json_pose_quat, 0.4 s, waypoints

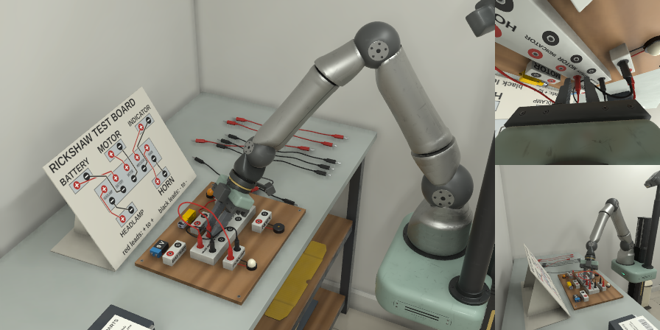R 531 259 57, 34 48 -81, -82 57 0, 24. Camera -100 1265 1048, 39 -73 -56, -89 -46 -2
{"arm": {"position": [0.531, 0.259, 0.057], "rotation": [0.274, -0.441, 0.843, 0.141], "gripper": 0.024}}

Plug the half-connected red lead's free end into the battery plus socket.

{"arm": {"position": [0.527, 0.253, 0.066], "rotation": [0.273, -0.442, 0.843, 0.142]}}
